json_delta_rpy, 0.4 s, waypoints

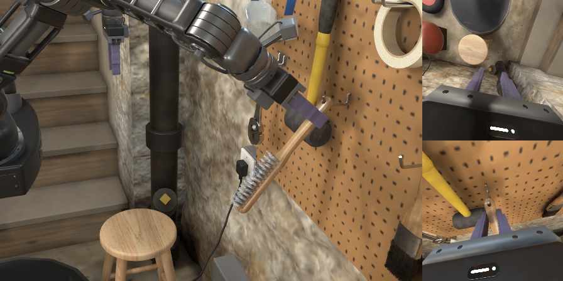R 645 -566 1122, 78 0 -62, 0 -100 0, 21. L 425 221 975, -1 0 -100, 1 100 0, 42. Camera 175 -1228 1460, 34 83 -45, 93 -36 5

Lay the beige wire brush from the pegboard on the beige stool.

{"right": {"position": {"x": -13.0, "y": -0.2, "z": 23.9}, "rotation": {"roll": 0.4, "pitch": 11.6, "yaw": -0.2}, "grip": 0.00}, "left": {"position": {"x": -0.7, "y": 0.2, "z": 0.2}}}
